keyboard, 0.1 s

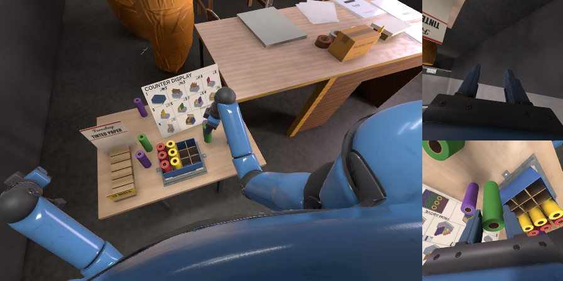R -10 692 482, -27 96 9, -28 1 -96, 40. L -581 565 197, -62 60 50, -63 0 -78, 47. Base. Camera 1755, 0 86 51, 100 0 0

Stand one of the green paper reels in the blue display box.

R> a21 r10 s6 e2 x10
